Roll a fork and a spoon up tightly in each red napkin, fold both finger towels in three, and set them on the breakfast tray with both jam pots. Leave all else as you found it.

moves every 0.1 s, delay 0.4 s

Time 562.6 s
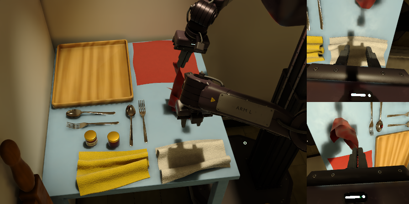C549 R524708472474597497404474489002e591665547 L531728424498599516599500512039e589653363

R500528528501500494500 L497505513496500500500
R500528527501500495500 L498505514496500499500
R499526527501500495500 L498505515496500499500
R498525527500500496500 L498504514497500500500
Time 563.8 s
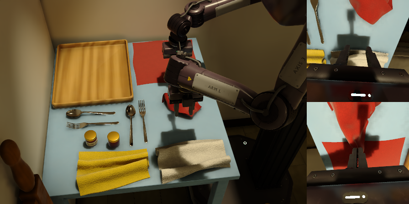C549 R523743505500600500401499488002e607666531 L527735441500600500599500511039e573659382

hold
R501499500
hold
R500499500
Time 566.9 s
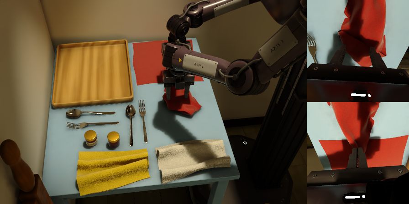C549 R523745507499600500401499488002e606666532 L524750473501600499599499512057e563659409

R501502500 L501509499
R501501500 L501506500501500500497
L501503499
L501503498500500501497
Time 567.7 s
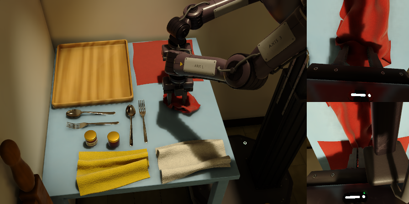C549 R523748507499600500401499488002e605666533 L524759474500600500599500511043e562658414

L501503498500499501500
hold
hold
R502499499
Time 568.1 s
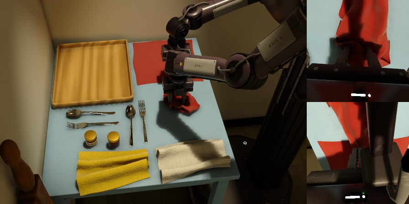C549 R523748507500600500401500488002e604667532 L524759475501600500599499511040e562658414

hold
hold
hold
L501503498500500501493
hold
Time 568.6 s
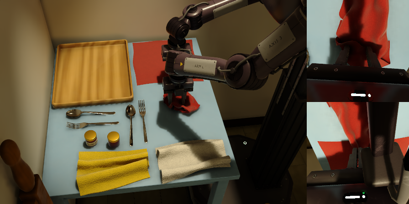C549 R523748507500600500401500488002e605667532 L524759475500600500599499511040e562658414

hold
L501503498499500500504
hold
L500503498500499501493
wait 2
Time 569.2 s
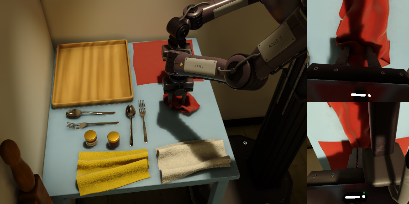C549 R523748507500600500401500488002e605667532 L524759475500600500599500511040e562658413

L501503498500500501493
hold
L502503497500500500493
hold
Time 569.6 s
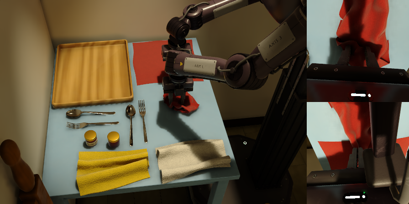C549 R523748507500600500401500488002e605667532 L524759475500600500599500512028e562658414

L502503497499500500494
hold
L503503498500500500496
hold
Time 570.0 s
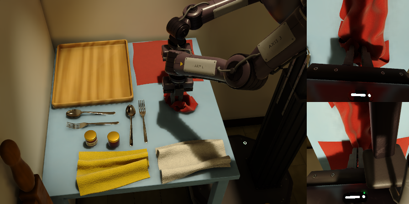C549 R523748507500600500401500488002e605667532 L523759475500600500599500511016e562658413

L503503498500500500497
hold
hold
hold
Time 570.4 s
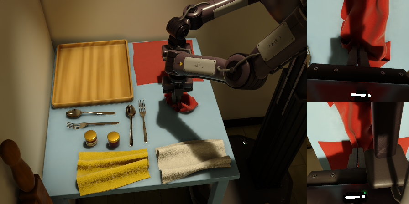C549 R523748507500600500401500488002e605667532 L523759475500600500599500512005e562658414

hold
L504503498500500499504
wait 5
L503500497
L503496496
L503491496
L503487495
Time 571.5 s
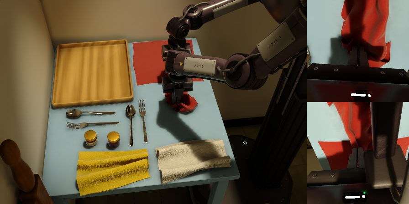C549 R523748507500600500401500488002e605667532 L523759475500600500599500511003e562658414

L504487494
L505488494
L505488493
L504489492
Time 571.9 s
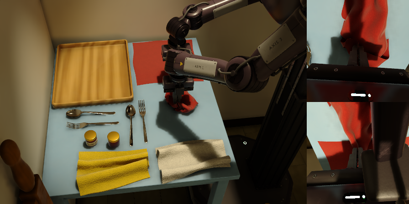C549 R523748507500600500401500488002e605667532 L524757474500600500599500511003e562659412

L505490490
L506491489
L508492488
L508493487
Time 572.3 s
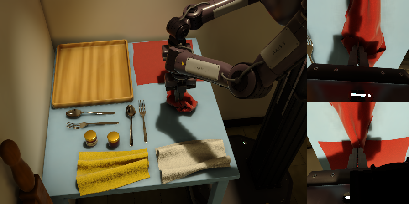C549 R523748507500600500401500488002e605667532 L525752471500600500599500511003e564660407

L507495489
L505497491
L504499494
R500500502
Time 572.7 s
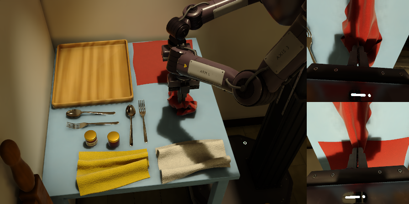C549 R523748507500600499401500488002e605667532 L528748467500600500599500511003e567661401

hold
hold
L500503499
L500507501
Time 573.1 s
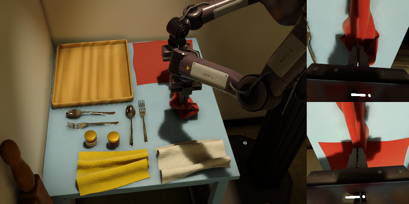C549 R523748506500600499401500488002e605667532 L529746464500600501599500511003e568661398

L499510503
L498512504
L498513505
L499513506
L499510505
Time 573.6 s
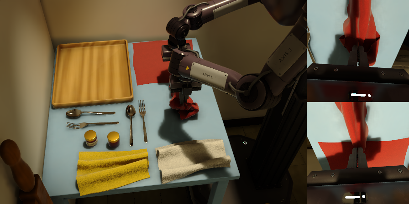C549 R523748506500600499401500488002e605667532 L529748465500600500599500511003e568661399

L499507504
hold
hold
hold
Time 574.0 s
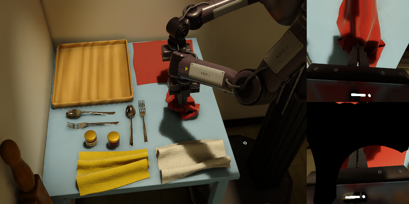C549 R523748507500600499401500488002e605667532 L528753467500600500599500511003e566661403

L501500499
L501500499500500500540
L501500500500500500540
L500499500500500500540
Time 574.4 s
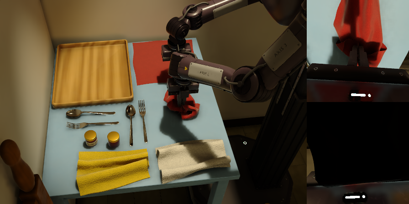C549 R523748507500600499401500488002e605667532 L528755468500600500599500511003e566660404

L500499499500500501540
L501499499500500501530
L502500500500500500500
hold
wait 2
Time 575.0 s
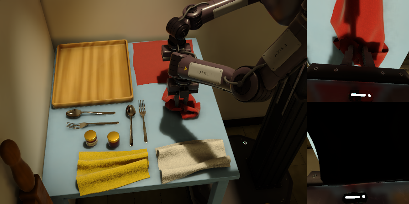C549 R523748507500600500401500488002e605667532 L527755468500600500599500511029e566660404

hold
R501498498 L501494498500500500503
R502496497 L501488498500500500508
R502493495 L502483497
R502492494 L503480495500500500505
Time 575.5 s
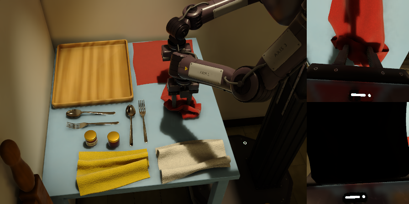C549 R523748507500600500401500488002e605667532 L528755468500600500599500511045e566660404

R502492493 L502478495
R501493494 L502478496e500499497
R501494495 L502482497
R501495496 L501487497
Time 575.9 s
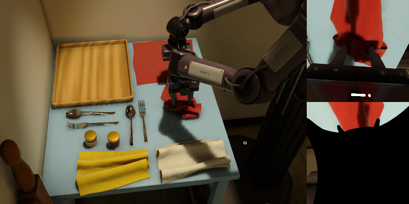C549 R523746506500600500401500488002e605667532 L528751468500600500599500511053e567661403

L502493498
L501498499500500500503
R501499500
hold
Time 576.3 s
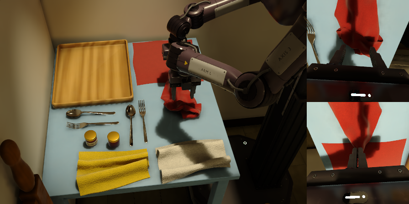C549 R523743503500600500401500488002e606666531 L528742466500600500599500511058e568661400

hold
hold
hold
L506502500500500500494
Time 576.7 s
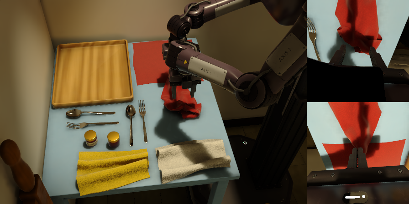C549 R523743503500600500401500488002e606666531 L528740466500600500599500511058e568661400

L511506500
L516511500500500500493
L519513501500500500493
L520514501500500500493
L520514500500500500493
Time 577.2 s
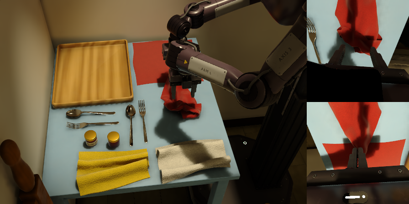C549 R523743503500600500401500488002e606666531 L529741466500600500599500511061e568661400

L516511500500500501493
L512508500500500501493
L507504500501500500493
L503501500501500500496
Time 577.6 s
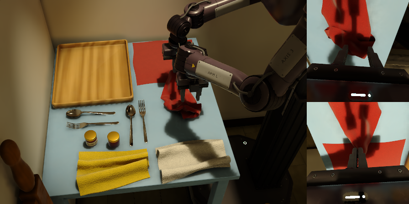C549 R523743503500600500401500488002e606666531 L535746467500600500599500511047e571662398

L501499500500500500500
hold
hold
L501502500
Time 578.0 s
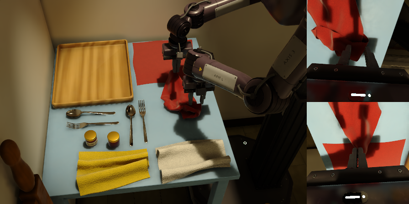C549 R523743503500600500401500488002e606666531 L542750467500600500599500511033e573663397

L501505500
L501507501
L501508501
L501509501
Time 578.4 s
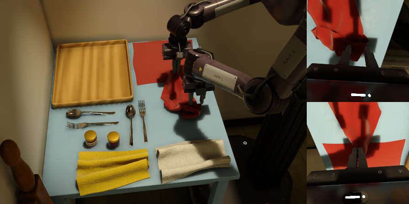C549 R523743503500600500401500488002e606666531 L542750467500600500599500511032e573663397

L500510501
L500509502
L501508502
L501507501
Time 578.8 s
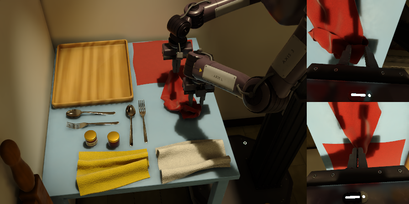C549 R523743503500600500401500488002e606666531 L542753467500600500599500511032e573663397

L501506500
hold
hold
hold
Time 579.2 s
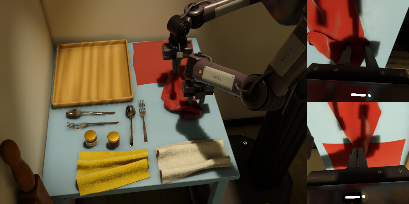C549 R523743503500600500401500488002e606666531 L542758468500600500599500511032e572663399

L501500500500500500493
hold
hold
L501500500500500500504
hold
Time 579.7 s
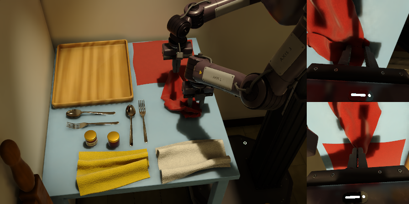C549 R523743503500600500401500488002e606666531 L542759468500600500599500511032e571663400

L501499499500500500493
hold
hold
L501500500500500500504
hold
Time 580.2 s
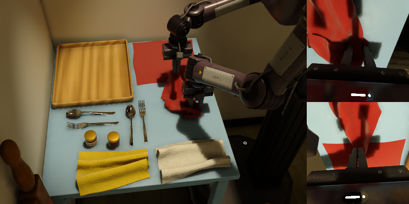C549 R523743503500600500401500488002e606666531 L542759469500600500599500511025e571663400

L501500500500500500493
hold
hold
L501499499500500500504
L501499499500500500496
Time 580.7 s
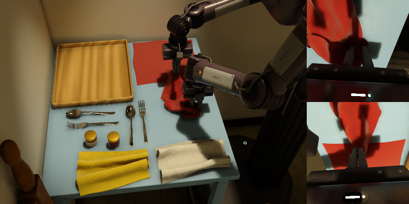C549 R523743503500600500401500488002e606666531 L542759469500600500599500511018e571663400

hold
hold
hold
hold
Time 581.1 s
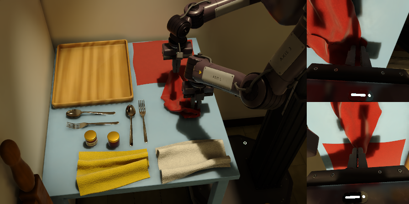C549 R523743503500600500401500488002e606666531 L542759468500600499599500511011e571663400

L500500500501500501497
hold
L501500499500500500500
hold
hold
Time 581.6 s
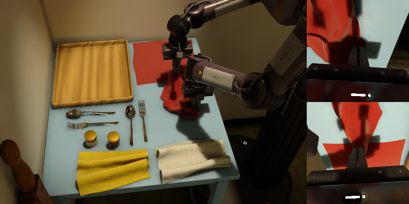C549 R523743503500600500401500488002e606666531 L542759468500600500599500511000e572663400

L501496499500500500512
L501493498500500500537
L501494497
L500498498500500500538
L500502499
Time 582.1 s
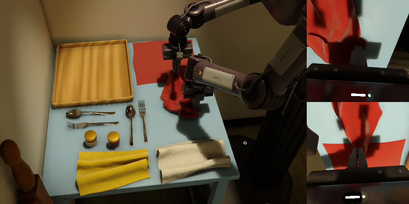C549 R523743503500600500401500488002e606666531 L542759468500600500599500511000e571663400

L500504500
L501505499
L501505499
L501504499
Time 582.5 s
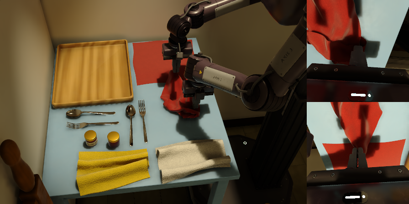C549 R523743503500600500401500488002e606666531 L542757468500600500599500512005e572663399

hold
hold
hold
L501502499500500500493
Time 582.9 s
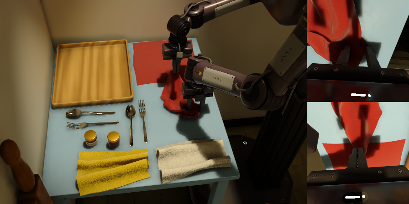C549 R523743503500600500401500488002e606666531 L541760468500600500599500512038e572663400

hold
hold
L502502499500500499493
hold
L503502499500500500493
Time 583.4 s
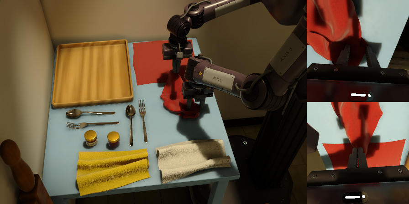C549 R523743503500600500401500488002e606666531 L541760468500600500599500512038e572663399

hold
L503502499500500499493
hold
L502502499500500500495
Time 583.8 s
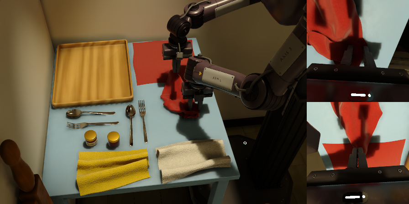C549 R523743503500600500401500488002e606666531 L541760468500600500599500512025e571663399

hold
hold
hold
L502502499500500499496
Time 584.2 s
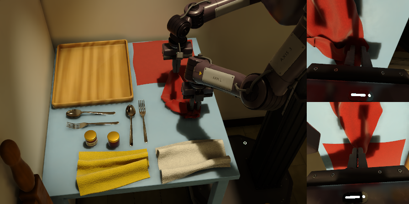C549 R523743503500600500401500488002e606666531 L541760468500600500599500512014e571663400

hold
hold
L503498499
L503493498
L503488497
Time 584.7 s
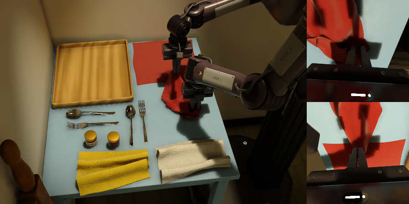C549 R523743503500600500401500488002e606666531 L541760468499600500599501512011e571663400

L503484497500500500497
L503481497
L503481495
L503482494
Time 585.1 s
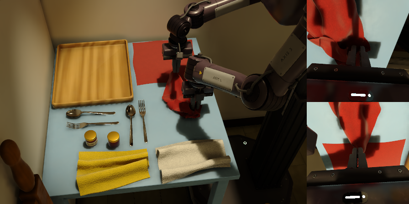C549 R523743503500600500401500488002e606666531 L541758468500600500599500512009e572663399

L503483495
L502486495
L502493497
hold
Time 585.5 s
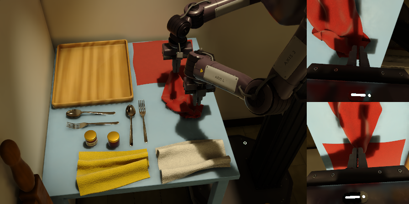C549 R523743503500600500401500488002e606666531 L542750466500600500599500512005e574663396

hold
R500494496500496501500 L501498496500500500507
R499489492500492501500 L501496492500500500509
R499484488500488502500 L500495488
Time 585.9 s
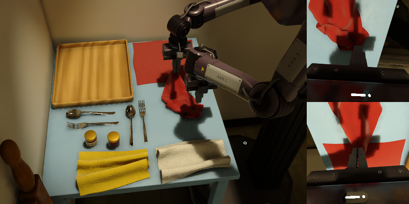C549 R523743503500600500401500488002e606666531 L543745464500600500599500512000e576664394

R498480485500486502500 L500494486500500500514
R499479485500484502500 L501493484
R498479485500483503500 L500493484500500500511
R498480486501483503500 L500493484
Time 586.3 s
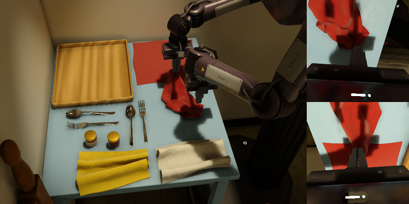C549 R523741502499600500402499482002e606666531 L543744463500600500599500512000e577664393

R498481487501483503500 L500492485500500500505
R498482489500482503500 L500493484
R498483489500482503500 L499493484500500500504
R499483489501483503500 L500492484
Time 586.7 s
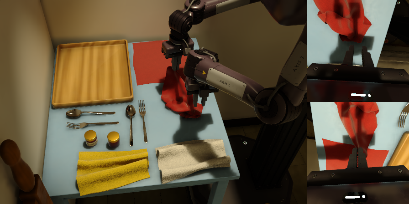C549 R522732495495600499409495460002e605667531 L543741456500600500599500512019e579663388

R498483489502483504500 L500492485500500500503
R498484490502483504500 L500492486
R499484492502483504500 L499492485500500500504
R499485491501483503500 L499492485501500500500
